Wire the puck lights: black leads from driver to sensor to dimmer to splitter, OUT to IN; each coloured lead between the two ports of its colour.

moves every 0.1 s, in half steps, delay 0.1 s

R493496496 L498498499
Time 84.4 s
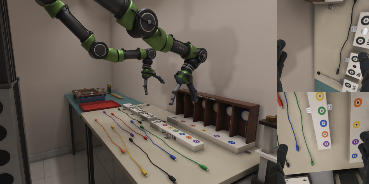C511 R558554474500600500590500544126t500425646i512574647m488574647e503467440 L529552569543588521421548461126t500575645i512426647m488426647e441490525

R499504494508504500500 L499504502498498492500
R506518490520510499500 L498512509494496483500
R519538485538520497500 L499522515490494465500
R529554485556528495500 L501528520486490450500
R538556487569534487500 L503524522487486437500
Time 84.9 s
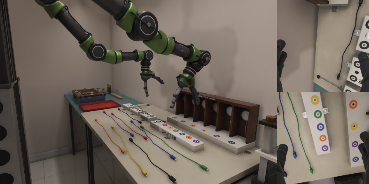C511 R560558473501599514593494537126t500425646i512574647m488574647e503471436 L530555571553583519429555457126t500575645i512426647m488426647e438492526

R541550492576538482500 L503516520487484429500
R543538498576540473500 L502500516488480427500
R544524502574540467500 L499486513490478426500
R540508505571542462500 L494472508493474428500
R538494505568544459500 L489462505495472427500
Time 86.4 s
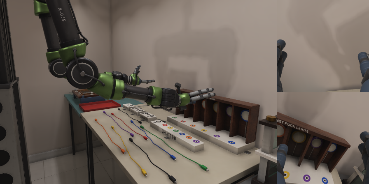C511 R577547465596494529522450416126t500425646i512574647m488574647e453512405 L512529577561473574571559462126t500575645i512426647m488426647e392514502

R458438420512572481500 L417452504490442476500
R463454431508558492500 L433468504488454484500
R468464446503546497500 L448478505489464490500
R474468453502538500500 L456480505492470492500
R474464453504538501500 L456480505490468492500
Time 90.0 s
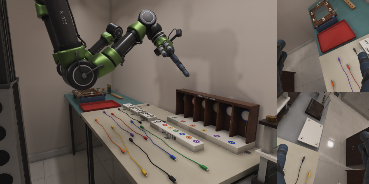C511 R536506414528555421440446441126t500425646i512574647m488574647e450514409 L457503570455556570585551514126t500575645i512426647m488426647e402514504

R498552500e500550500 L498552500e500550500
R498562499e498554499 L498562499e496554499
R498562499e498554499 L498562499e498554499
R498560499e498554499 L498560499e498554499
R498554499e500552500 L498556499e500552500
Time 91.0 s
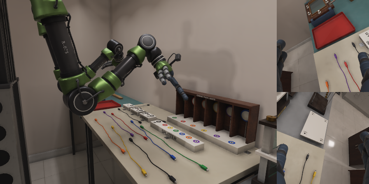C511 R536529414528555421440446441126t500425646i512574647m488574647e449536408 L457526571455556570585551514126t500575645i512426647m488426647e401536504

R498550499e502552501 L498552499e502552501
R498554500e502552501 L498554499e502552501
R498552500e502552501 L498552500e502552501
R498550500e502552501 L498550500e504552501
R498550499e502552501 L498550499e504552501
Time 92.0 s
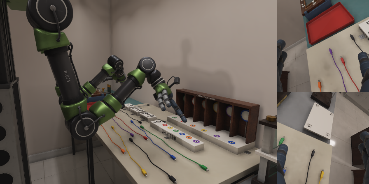C511 R535552414528555421440446441126t500425646i512574647m488574647e449558408 L457549571455556570585551514126t500575645i512426647m488426647e401559504

R500550498e502552501 L500550498e504552501
R498552499e502552501 L500552500e502552501
R498552500e502552501 L498552500e502552501
R498550500e502552501 L498552500e502552501
R498548500e505552503 L498548499e504552501
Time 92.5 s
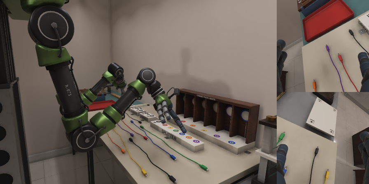C511 R536563414528555421440446441126t500425646i512574647m488574647e449570408 L457560571455556570585551514126t500575645i512426647m488426647e401570504

R498542499e507552504 L498542499e507552502
R498534499e507546504 L498534499e511546503
R498524499e507532504 L498524499e509532504
hold
hold
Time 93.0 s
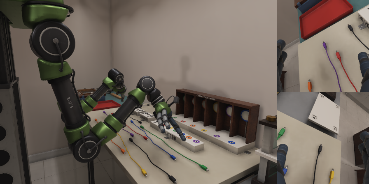C511 R536571414528555421440446441126t500425646i512574647m488574647e450580409 L457568571455556570585551514126t500575645i512426647m488426647e402580504

hold
hold
R496480474504506493500 L482484509502494493500
R494456448511512485500 L465468517505490486500
R489438429513516478500 L450454524508486482500
R486438427513518476500 L448452523508486482500
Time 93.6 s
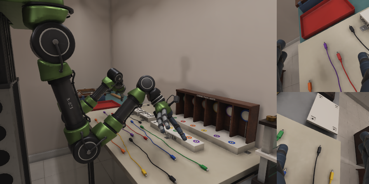C511 R535568411528556422437449442126t500425646i512574647m488574647e450581408 L454566572455556569586548517126t500575645i512426647m488426647e402581504

R489456447508512482500 L463466515507490488500
R493476471
hold
R499498496500502500500 L498498500
L498498500500500500500
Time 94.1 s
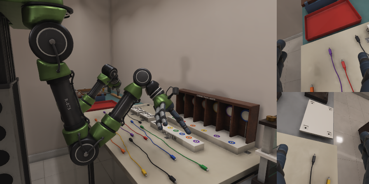C511 R534560401528557423427461444126t500425646i512574647m488574647e450581406 L448560575456557569589539524126t500575645i512426647m488426647e401581505

hold
Lt500493500i500505500m500505500
L498500499t500481504i500517504m500517504
Lt500462507i500526506m500526506
Lt500462503i500526504m500526504
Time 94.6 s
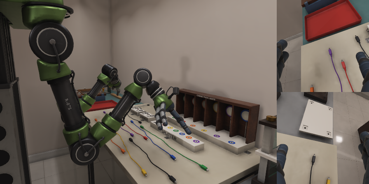C511 R534560401528557423427460444126t500425646i512574647m488574647e450581406 L448560575455557569589539524120t500568647i512432648m488432648e401581505

Lt500462499i500526502m500524502
Lt500468495i500526500m500517500
Lt500478495i500526497m500514498
Li500525495m500510497
Li500525493m500508497
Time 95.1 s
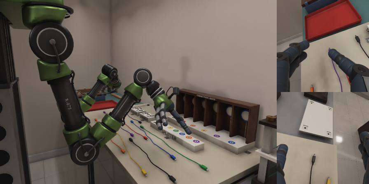C511 R534560401528557423427460444126t500425646i512574647m488574647e450581406 L448560575455557569589540524031t500516648i512471651m488464651e401581505

Li500524491m500508496
Li500523490
Li500521488
Li500518487
Li500514488
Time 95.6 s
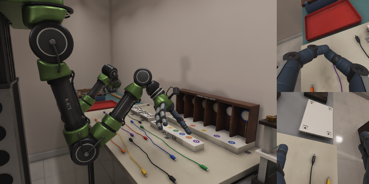C511 R534560401528557423427460444126t500425646i512574647m488574647e450581406 L448560575455557569589540524005t500511646i512504640m488475646e401581505

Rt500505500i500497500m500497500
Rt500511501i500490502m500490502 Li500511489
Rt500530506i500474506m500474506 Li500510489
Rt500538504i500474505m500474505 Li500510489
Rt500538501i500474503m500474503 Li500510489
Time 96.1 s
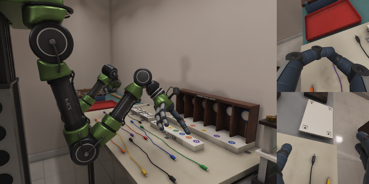C511 R534560401528557423427460444110t500437648i512564649m488564649e450581406 L448560575455557569589540524003t500513646i512511634m488476646e401581505

Rt500538495i500473500m500482500 Li500509489
Rt500526495i500474498m500486499 Li500509489
Ri500474496m500489497 Li500509489
Ri500475494m500491497 Li500508488
Ri500476492m500492497
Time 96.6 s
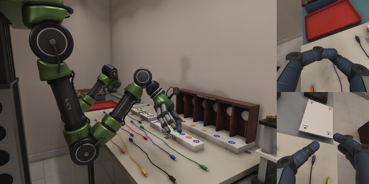C511 R534560401528557423427460444025t500487646i512524650m488534651e450581406 L448560575455557569589540524001t500513646i512514629m488476646e401581505

Ri500477490m500494497 Li500508488
Rt500501500i500478488 Li500507488
Ri500481488
Ri500485489 Li500507488
Ri500488489 Li500506488
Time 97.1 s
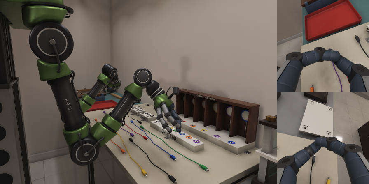C511 R534560401528557423427460444005t500488646i512494639m488525647e450581406 L448560575455557569589540524001t500514646i512516622m488476646e401581505

Li500506488 B501503500
Ri500490490 Li500506488 B506511502
Ri500490489 B512523504
R498498509 Li500506488 B517535505
Ri500491489 Li500505488 B522544506
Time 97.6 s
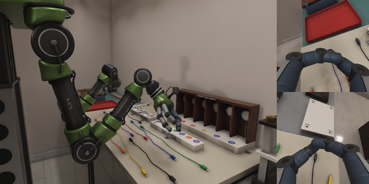C511 R534560408528558423427461444003t500487646i512489634m488525647e450581417 L447559581455557569588539525000t500513646i512518615m488476646e400581515

Ri500491489 Li500504489 B525551508
Ri500491489 Li500502489 B526554509
Ri500491489 Li500501491 B526555509
Ri500492489 Li500500493 B526552508
R497498497i500492489 B523546507
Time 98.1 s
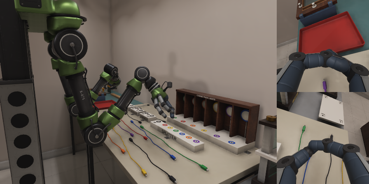C511 R535560442530557424429460442002t500487646i512486629m488525647e450581444 L442560613453557567588540528000t500511646i512522601m488476646e398581541

Ri500492489 B519538506
Ri500492489 B514529505
Ri500493489 B509518503
Ri500493489
Ri500493489
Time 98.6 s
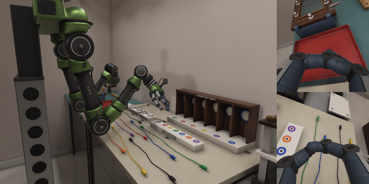C511 R534560467532557424430460441000t500487646i512484624m488525647e450581467 L438561636452557566587540529000t500511646i512521598m488476646e396581563

Ri500494489
Ri500494489
Ri500494489
Ri500494488
hold
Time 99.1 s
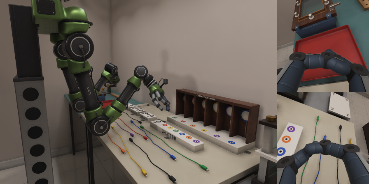C511 R534560466532557425430460440000t500487646i512483620m488525647e450581467 L439560635452557566587540529000t500511646i512521598m488476646e396581563

hold
Ri500494488
Ri500495488
Ri500495488
Ri500497489
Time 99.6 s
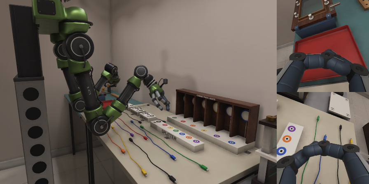C511 R534560466532557425430460440000t500487646i512481613m488525647e450581467 L439560635452557566587539529000t500511646i512521598m488476646e396581563

Ri500498490
Ri500499491 L505500497
L526502488
Ri500500497 L554506477
L588510462498502499500
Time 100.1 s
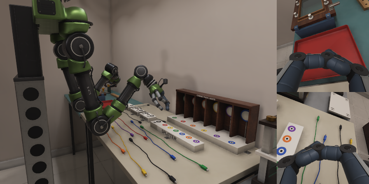C511 R534560466532557425430460440000t500489646i512478598m488525647e450581467 L440560635452557566587540529000t500511646i512521598m488476646e397581563

L614512452497502497500
L628514444495504495500
L634516443495504495500
L634516443493504496500
L634516443493504496500
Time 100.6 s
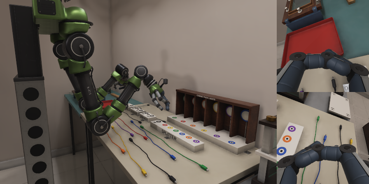C511 R534560466532557425430460440000t500489646i512478597m488525647e450581467 L463563625454559566588539527000t500511646i512521598m488476646e410577563

L634514443492506494500
L634516443492506494500
L633524445492508494500
L625538449493506496500
L613564458493506496500
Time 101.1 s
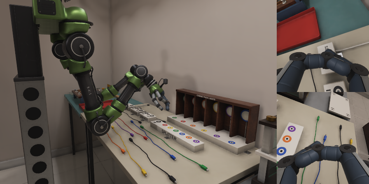C511 R534560466532557425430460440000t500489646i512478597m488525647e450581467 L493567613458564564590538522000t500511646i512521598m488476646e427569561

L591588470493506496500
L560602485
L530600497495504497500
L509584504
L499562506
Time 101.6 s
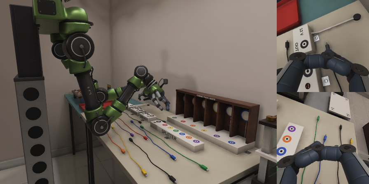C511 R534560466532557425430460440000t500489646i512478597m488525647e450581467 L511585607460567563591537518000t500511646i512521598m488476646e435565560

L497534505
L497516503
hold
hold
hold
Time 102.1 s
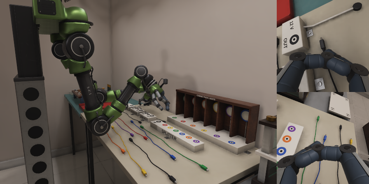C511 R534560466532557425430460440000t500489646i512478597m488525647e450581467 L511593608461568562591537517000t500511646i512521598m488476646e433566560

L494504508
L490510517
L484520529500502498500
L480528536
L480532536
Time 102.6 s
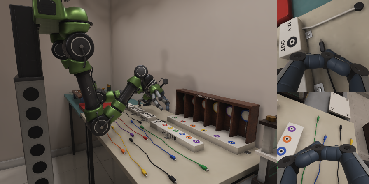C511 R534560466532557425430460440000t500489646i512478597m488525647e450581467 L510595611462568563592536516000t500511646i512521598m488476646e431567561

L484532529
L488528519
L494522510
L497514503
hold
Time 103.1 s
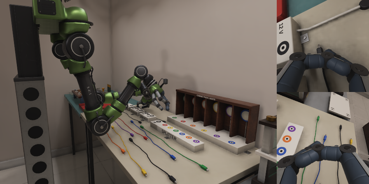C511 R534560466532557425430460440000t500489646i512478597m488525647e450581467 L508602616462568563592536516000t500511646i512521598m488476646e428569563

L498502500
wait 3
L498502499
L498504499
L498506499
L498508500
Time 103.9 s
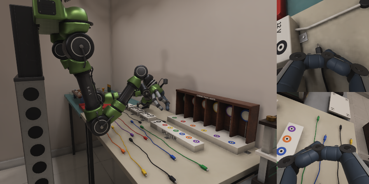C511 R534560466532557425430460440000t500489646i512478597m488525647e450581467 L508602616463568563592536516000t500510645i512521598m488476646e428569563

L498498500t500502500
Lt500503501
Lt500505502
Lt500505502
Lt500505502
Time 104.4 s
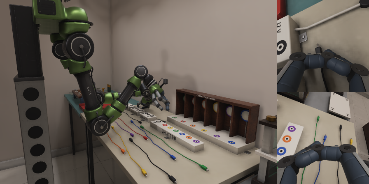C511 R534560466532557425430460440000t500489646i512478597m488525647e450581467 L508603616462568563592536516000t500510645i512521598m488476646e428569563

Lt500505502
Lt500502501m500510500
Lt500500501m500522493
Lt500499500m500523491
Lt500498500m500522490
Lt500481490m500521488
